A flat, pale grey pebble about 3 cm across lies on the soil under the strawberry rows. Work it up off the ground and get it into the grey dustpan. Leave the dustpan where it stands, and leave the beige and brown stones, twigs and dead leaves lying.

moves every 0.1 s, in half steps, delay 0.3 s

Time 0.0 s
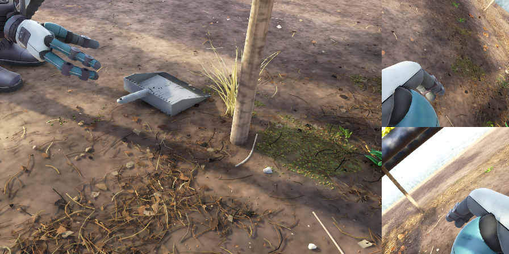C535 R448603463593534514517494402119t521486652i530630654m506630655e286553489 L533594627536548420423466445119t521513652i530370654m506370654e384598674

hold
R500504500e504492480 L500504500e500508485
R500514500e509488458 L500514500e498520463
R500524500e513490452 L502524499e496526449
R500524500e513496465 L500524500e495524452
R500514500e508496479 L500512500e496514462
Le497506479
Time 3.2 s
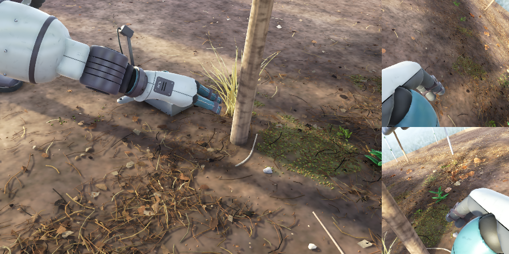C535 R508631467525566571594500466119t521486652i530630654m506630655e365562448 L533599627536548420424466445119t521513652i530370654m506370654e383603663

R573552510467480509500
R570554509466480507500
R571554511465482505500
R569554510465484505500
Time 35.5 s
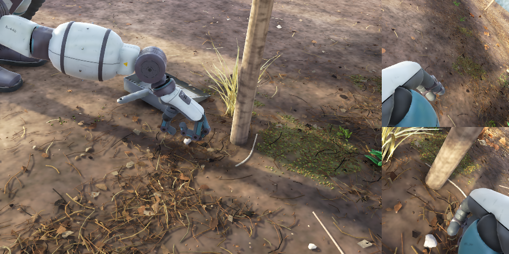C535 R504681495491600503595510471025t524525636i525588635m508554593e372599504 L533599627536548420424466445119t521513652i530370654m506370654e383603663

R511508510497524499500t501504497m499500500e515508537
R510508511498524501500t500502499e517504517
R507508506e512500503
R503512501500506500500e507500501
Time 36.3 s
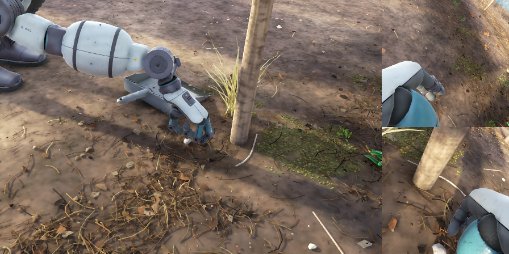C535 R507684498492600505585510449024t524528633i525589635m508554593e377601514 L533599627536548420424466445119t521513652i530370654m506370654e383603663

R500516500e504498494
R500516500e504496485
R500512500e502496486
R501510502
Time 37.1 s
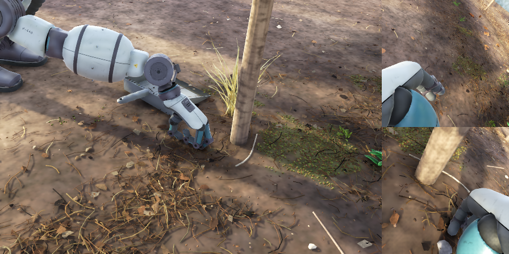C535 R507689497492600505585509449023t524528633i525588634m508554593e378601512 L533598627536548420423466445119t521513652i530370654m506370654e383603663

R497490503500494500500
R499474503498490496500
R505458497497484493500
R514452496496478491500
R519460493496476491500
R521474493496474491500
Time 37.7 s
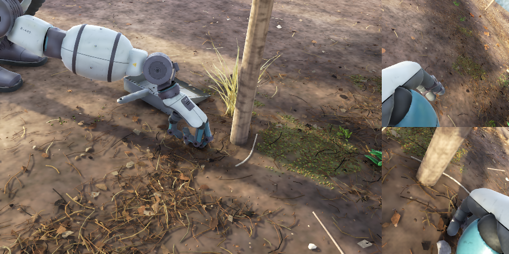C535 R507686498493600504587508451023t524528633i525589635m508554593e376601511 L533599627536548420424466445119t521513652i530370654m506370654e383603663

R514488496497464495500
R505496497501450497500
R502500499503434501500
R499502498503426501500
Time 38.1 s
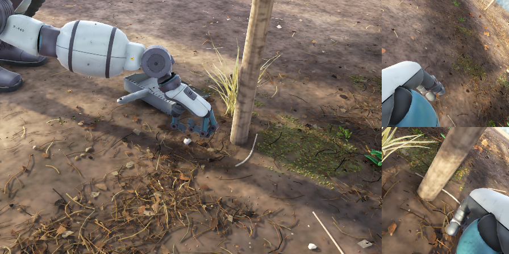C535 R511679497499600500594501466023t524528633i525589635m508554593e374599503 L533599627536548420423466445119t521513652i530370654m506370654e383603663

R498500496503424501500
R496502495503428501500
R499500494503432501500
R498500496503432503500
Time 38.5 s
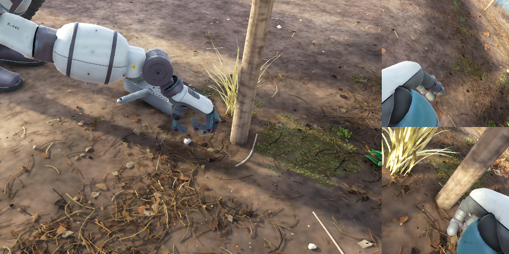C535 R512678497500600498600500507023t524528633i525589635m508554593e378589481 L533599627536548420424466445119t521513652i530370654m506370654e383603663

R500498496503432503500
R501498497503428503500
R502498499503424503500
R503498501503418501500
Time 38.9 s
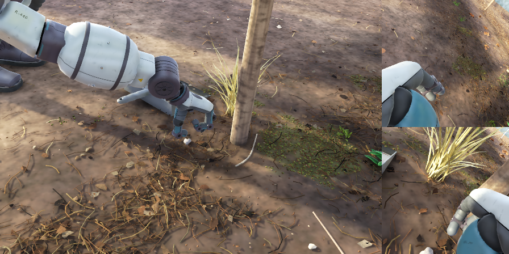C535 R511678496500600498582501558023t524528633i525589635m508554593e394573462 L533599627536548420424466445119t521513652i530370654m506370654e383603663

R503498501503414501500
R501500502501414502500
R503498501502418504500e601480541
R503498501500428504500
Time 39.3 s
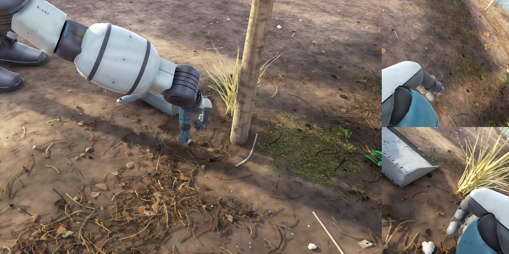C535 R511678496501600499541500591023t524528633i525589635m508554593e408571466 L533599627536548420424466445119t521513652i530370654m506370654e383603663

R502498499499442503500
R501500502499458503500
R500500500499478503500
hold
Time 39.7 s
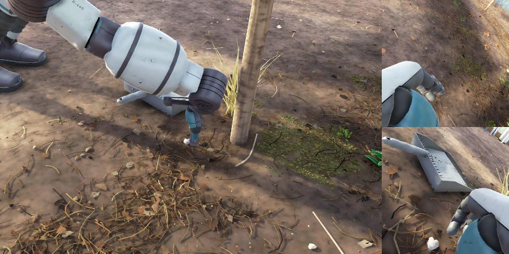C535 R511678496501600500489500599023t524528633i525589635m508554593e424568473 L533599627536548420424466445119t521513652i530370654m506370654e383603663

R500500500
hold
hold
hold
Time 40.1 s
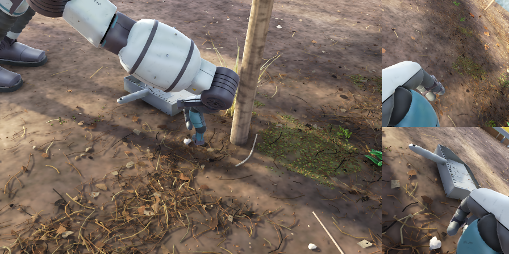C535 R511678496500600500475500597023t524528633i525589635m508554593e428568476 L533599627536548420424466445119t521513652i530370654m506370654e383603663

R495510509500490500500
R488522517500478500500
R485528525498472501500
R488528521497474499500
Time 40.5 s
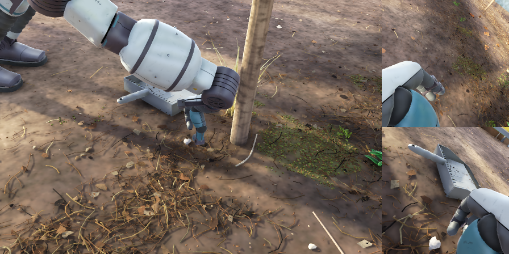C535 R511679496500600500474500596023t524528633i525589635m508554593e428568476 L533598627536548420424466445119t521513652i530370654m506370654e383603663

R492532515497484499500
R495536504
R498532501
R502522499500500500500
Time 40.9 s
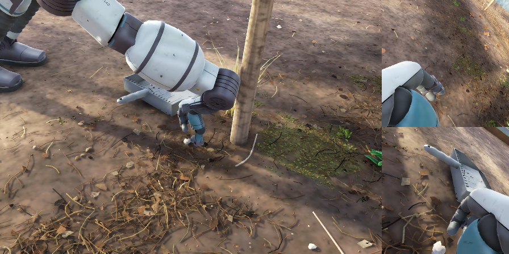C535 R509685500501600499458501591023t524528633i525589635m508554593e432569482 L533599627536548420423466445119t521513652i530370654m506370654e383603663

R502512499
hold
Ri499500501
hold
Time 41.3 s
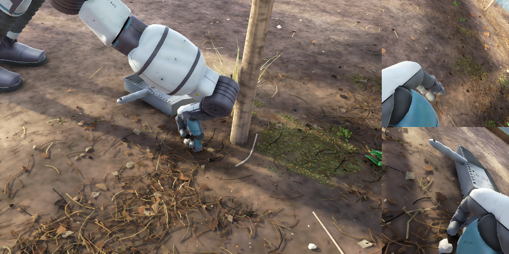C535 R509689501500600500458500591024t524528633i525589634m508554593e436570487 L533598627536548420423466445119t521513652i530370654m506370654e383603663

hold
Rt500503500i500497501
Rt500505500i500496501
hold
Ri500496501
Ri500496501
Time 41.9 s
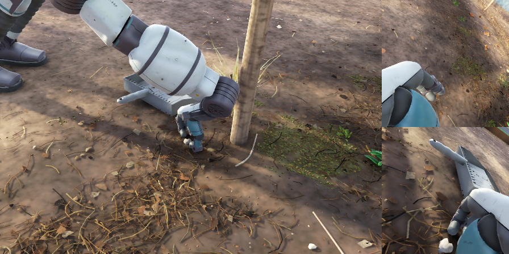C535 R508689501500600500458500591021t524530633i525588634m508554593e436570488 L533598627536548420423466445119t521513652i530370654m506370654e383603663

Rt500501500
Rt500502500i500496501
Rt500502500
Rt500502500i500496501
Rt500502500i500496501
Rt500502500
Rt500502500i501496501
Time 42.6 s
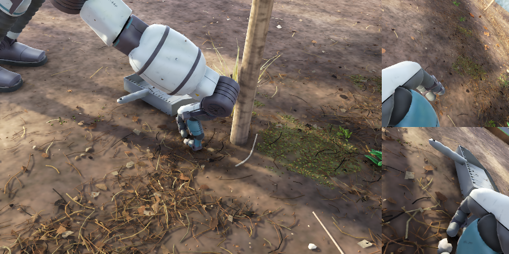C535 R509689501500600500458500591014t524536633i525585635m508554593e436570488 L533598627536548420423466445119t521513652i530370654m506370654e383603663

Rt500502500i501496501
hold
R498508496t500502500i500495500
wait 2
Rt500501500i501496501
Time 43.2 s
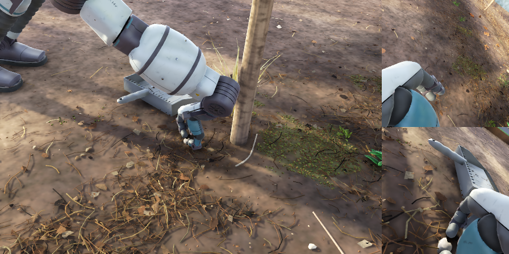C535 R509689501500600500458500591011t524537633i526583635m508554593e436570488 L533598627536548420423466445119t521513652i530370654m506370654e383603663

hold
Ri500496501
Rt500502500i500496501
Ri500496501
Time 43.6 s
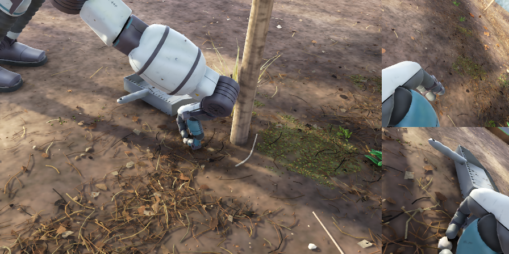C535 R509689501500600500458500591008t525539633i526581635m508554593e436570488 L533598627536548420423466445119t521513652i530370654m506370654e383603663

Rt500503500i501496501
Ri501495501
Rt500498500i500498500
Rt500500499m500500499
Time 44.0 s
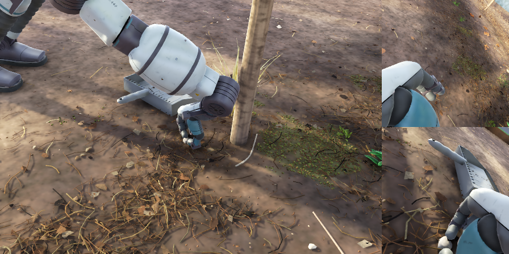C535 R509689501500600500458500591006t525541633i526579635m508554593e436570487 L533598627536548420423466445119t521513652i530370654m506370654e383603663

Rt500501498i500498499m501500496
hold
Ri500497500m500500496
R500504496t500501500m500500496
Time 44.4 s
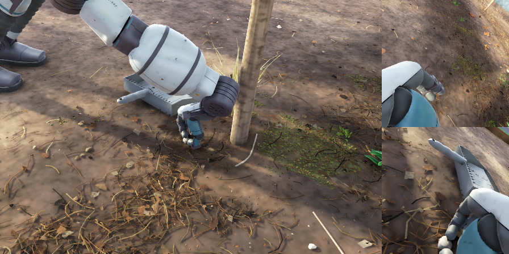C535 R509689501500600500458500591006t524541633i526579634m508554591e436570488 L533598627536548420423466445119t521513652i530370654m506370654e383603663

Rm500500496
R500502496m500500496
R499500498m500500497
R499496498m500501497
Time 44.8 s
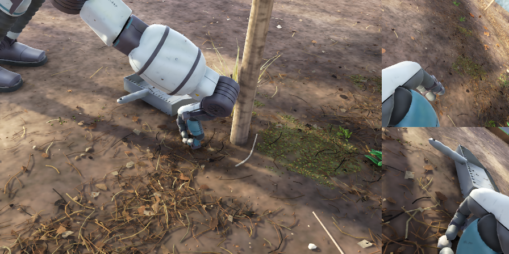C535 R509689501500600500458501591005t524541632i526578634m509554586e436570488 L533598627536548420423466445119t521513652i530370654m506370654e383603663

R499490498t500502500
R499484498t500501500m500501500
R500478500m500500502
R500472500t500499501i500500501m500499511e487490473
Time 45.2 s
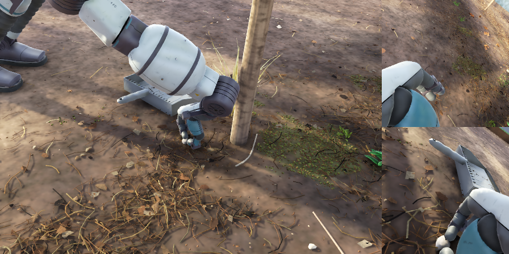C535 R509688501500600499458501591004t525542632i527576634m509555582e435570486 L533599627536548420423466445119t521513652i530370654m506370654e383603663

R501466502t499503501i500496501e487488468
R499460498
R498468501t500504500i501495500
R499482498t500504500i500495500
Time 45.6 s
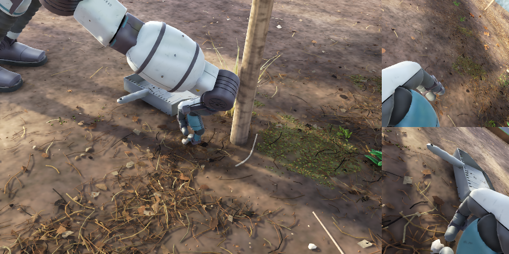C535 R509683500501600499458501591002t524542633i526575635m509554591e432568481 L533599627536548420423466445119t521513652i530370654m506370654e383603663

R499496503t500504500i500495500
Ri501495500
Rt500504500
R500500500t500501499i500498499
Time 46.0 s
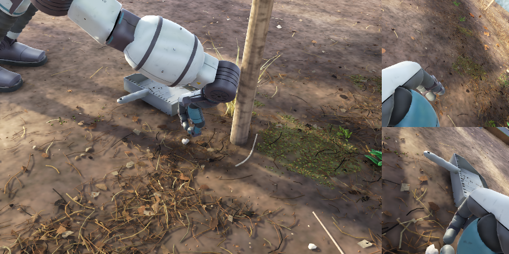C535 R509678501501600499458501591000t524548634i527569636m509554593e429567477 L533599627536548420424466445119t521513652i530370654m506370654e383603663

R500502500500496500500t500498499i499502499
R499504498500490500500t500489500i498511500
R497506499500486500500t501484500i498519500
R497506499500484500500t501484500i498517500
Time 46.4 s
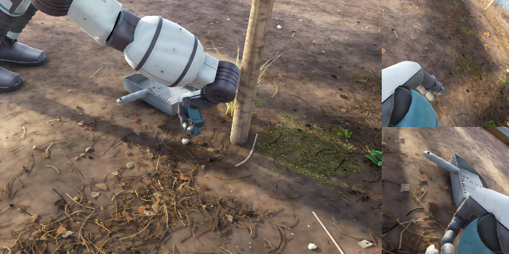C535 R508679501501600499457501590000t524549633i528567635m509554593e430567477 L533599627536548420424466445119t521513652i530370654m506370654e383603663

R498506501500484500500t500488500i499511500
R500506500500484500500
R499506498498484501500
R497506497498484501500
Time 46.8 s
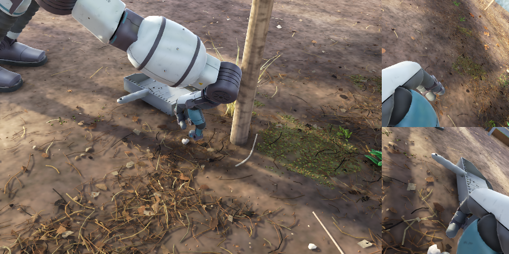C535 R508680501501600500448501585019t525531633i525587635m509554593e432567480 L533599627536548420424466445119t521513652i530370654m506370654e383603663

R498506501500484500500
R497508499500484500500
R497506499500484500500
R497506499498484501500
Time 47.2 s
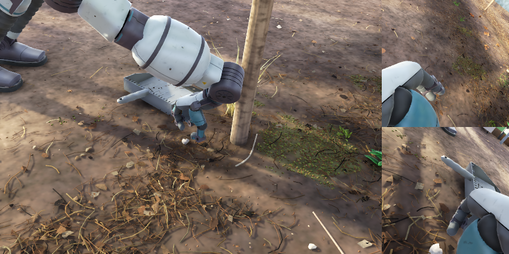C535 R508681500501600500439501579023t524528633i525588635m509554593e435567482 L533599627536548420424466445119t521513652i530370654m506370654e383603663

R500510500498488501500
R501516502
R499522498
R499526498500500500500
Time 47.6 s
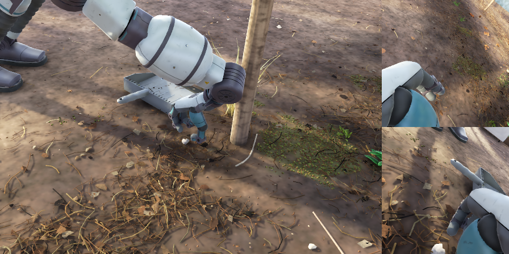C535 R507682500501600499431501573023t524528633i525588635m509554593e437566484 L533598627536548420424466445119t521513652i530370654m506370654e383603663

R500526500
R500522500
R501512502
R500504500
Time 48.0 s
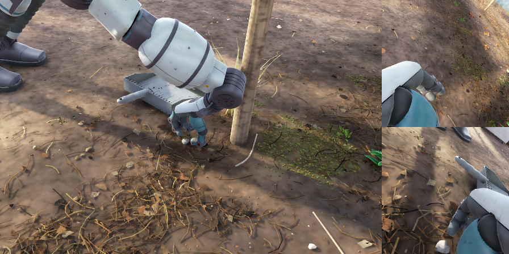C535 R507687500500600500430501572023t524528633i525588635m509554593e441567491 L533599627536548420424466445119t521513652i530370654m506370654e383603663

Ri499501500
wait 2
Rt500502500i500499501
Rt500505500i500496501
hold
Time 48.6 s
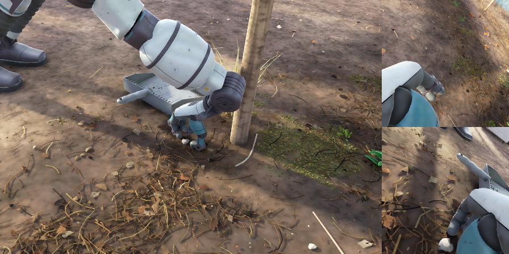C535 R507689500500600499430501572023t524528633i525588634m509554593e442567493 L533598627536548420423466445119t521513652i530370654m506370654e383603663

Ri500496501
Rt500502500i501495500
hold
Rt500502500i501495500
Rt500502500i500495501
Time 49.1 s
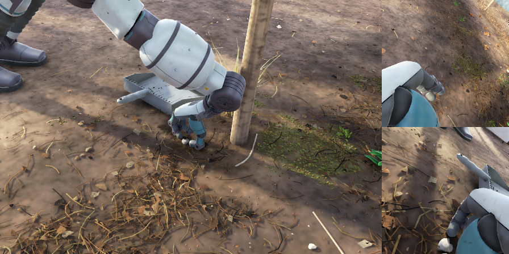C535 R507689500500600499430501572017t524533633i525585635m509554593e442567493 L533598627536548420423466445119t521513652i530370654m506370654e383603663

Rt500502500
Rt500502500i500495501
Rt500503500i501495500
Rt500503500i501495500
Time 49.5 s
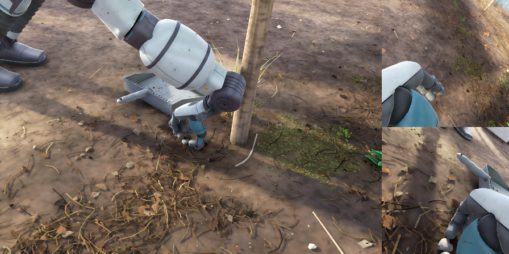C535 R507689500500600499430501572011t524535634i526580635m509554593e442567493 L533598627536548420423466445119t521513652i530370654m506370654e383603663

Rt500499500i500499500
Rt500500499i500498499m500500498
Rt500501498i500497498m500499496
Rt500503499i500496499
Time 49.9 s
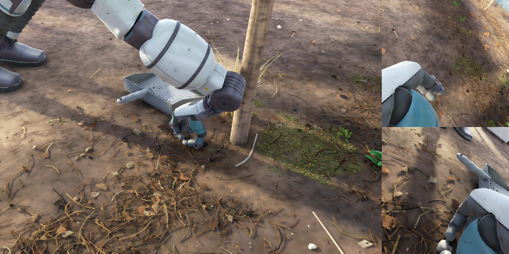C535 R507689500500600499430501572008t524537634i526577635m509554593e442567493 L533598627536548420423466445119t521513652i530370654m506370654e383603663

Rm500500496
R502498499m500500496
R502498499m500500496
R500494500t501503499m500500496
R498490501i501497499
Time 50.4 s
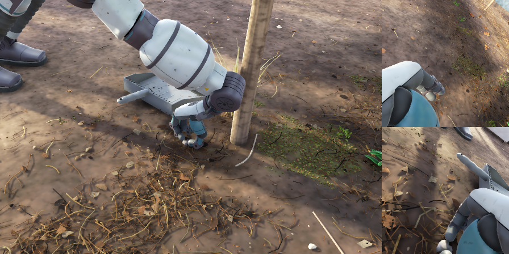C535 R507689500501600499430501572007t524537633i526576635m509554589e442567493 L533598627536548420423466445119t521513652i530370654m506370654e383603663

R499486498
R500482500t500504499m500501498
R501474502
R500468500
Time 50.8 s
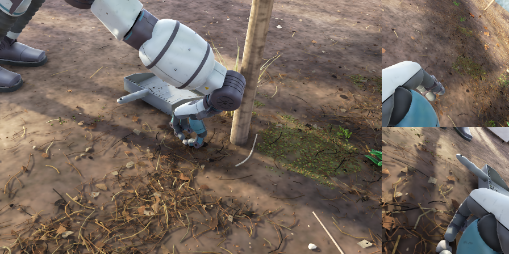C535 R507687500501600499430501572007t525537633i527575635m509554583e441567490 L533599627536548420423466445119t521513652i530370654m506370654e383603663

R499462498
R498464501e486488465
R500476500
hold
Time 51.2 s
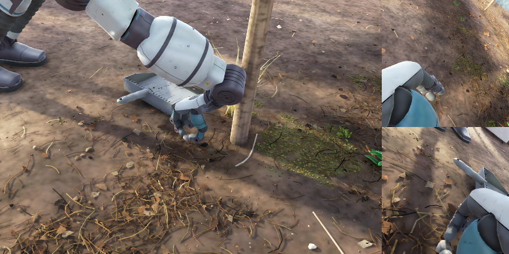C535 R507682500501600499430501572007t524538633i527576635m509555582e437566484 L533599627536548420423466445119t521513652i530370654m506370654e383603663

hold
hold
R496498502
R485486507501508502500
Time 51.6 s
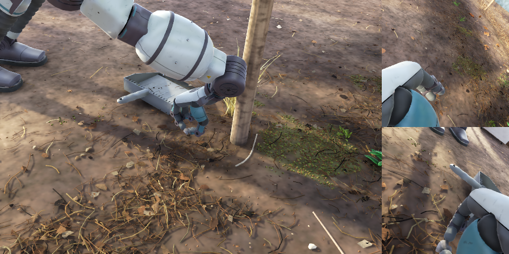C535 R507678500501600499430501572007t524538633i527576635m509555582e436565481 L533599627536548420423466445119t521513652i530370654m506370654e383603663

R474472514501518502500t501502499i500497499m500500501
R460456527501528502500
R451446541502534504500m500500502 L500500500
R449446552500536504500
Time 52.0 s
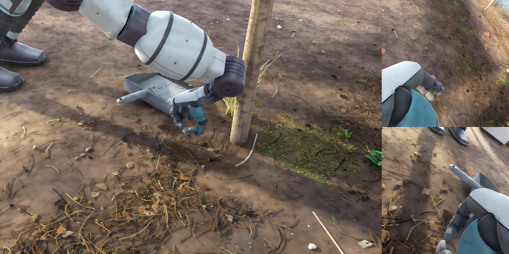C535 R505676501500600499433500574007t524538633i527576636m509555582e431565477 L533599627536548420423466445119t521513652i530370654m506370654e383603663

R454448561503538505500t500502499
R460456571503538505500m500500501e441502463 L500500500
R463462577503538505500e445504472
R472470586502538504500e456508485
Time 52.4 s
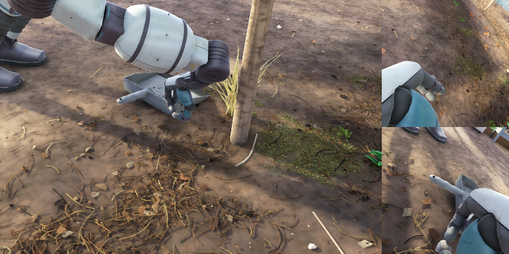C535 R496666510498600498451501587007t525537633i527575636m509555583e416566465 L533599627536548420423466445119t521513652i530370654m506370654e383603663

R474476587502540504500m500500501e460514494
R480482591502538504500e469518504
R483490592503538505500e471522509
R488498594502538504500
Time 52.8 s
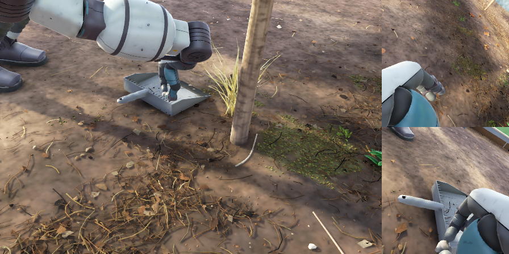C535 R490659525495600499476499597008t525537633i527575636m509555584e406567461 L533598627536548420423466445119t521513652i530370654m506370654e383603663

R490506593502538504500
R493516594502538504500
R496524590502538504500
R497534588502538504500
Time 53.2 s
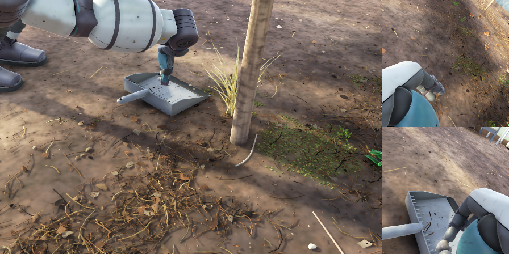C535 R487657544491600501503499600008t525537633i527575636m509555585e402572464 L533599627536548420423466445119t521513652i530370654m506370654e383603663

R500542581501538502500
R502556576501538502500
R507566567499536503500
R506576555498528501500
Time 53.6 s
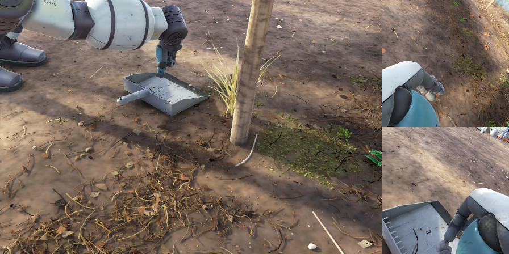C535 R486662562488599505529499596008t525537633i527575636m509555585e399580473 L533599627536548420424466445119t521513652i530370654m506370654e383603663

R506578541499518498500
R506574526499510498500
R507562515
R503544507
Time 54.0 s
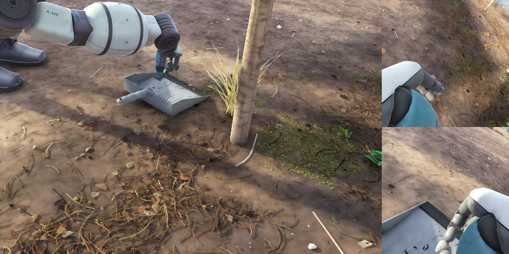C535 R487675574487599507549500587008t525537633i527575636m509555585e396588486 L533599627536548420424466445119t521513652i530370654m506370654e383603663

R502530504
R500516500
hold
hold
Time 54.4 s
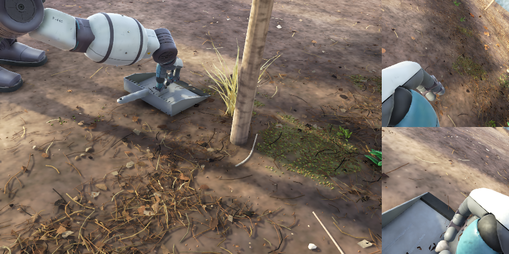C535 R488686577488599507552500586008t525537633i527575636m509555585e397591491 L533599627536548420424466445119t521513652i530370654m506370654e383603663

hold
Rt500501500i500499500
Rt500501500i500499500
Rt500499500i500501500
hold
